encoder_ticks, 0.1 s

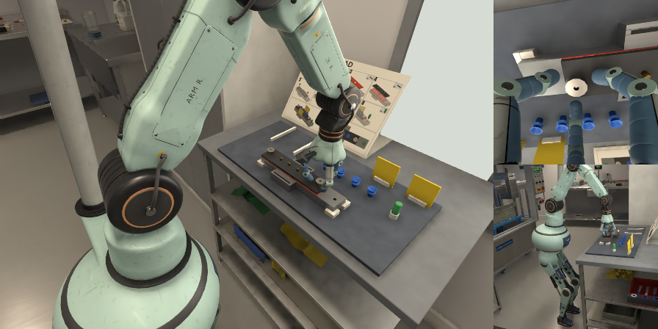R joints 7 24 112 2 37 -61, 435 -58 73, 0 0 -100, 61 79 0, 45, tips 0 -30 146, 26 15 147, -27 15 146. Torso joints 282. Base. Camera -92 -391 597, 48 62 -62, 78 -62 -2
2133,2316,3327,2069,2464,1349,45,0,-30,146,26,15,147,-27,15,146,282,0,0,2048

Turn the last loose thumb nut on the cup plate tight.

2131,2315,3329,2068,2464,1021,45,0,-31,146,27,15,147,-27,15,146,282,0,0,2048
